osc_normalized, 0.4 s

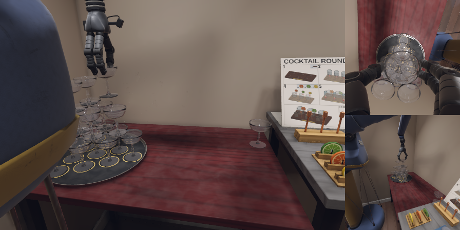R 665 79 372, 0 -1 -100, -99 -12 0, 80, tips 0 -54 176, 15 49 178, -15 49 178. Camera -13 -315 446, 92 20 -34, 21 -98 -3

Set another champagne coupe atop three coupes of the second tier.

[0.011, 0.213, -0.114, -0.001, -0.003, 0.046, 0.14, 0.000, 0.000, 0.000, 0.000, 0.000, 0.000, 0.000, 0.000, 0.000]
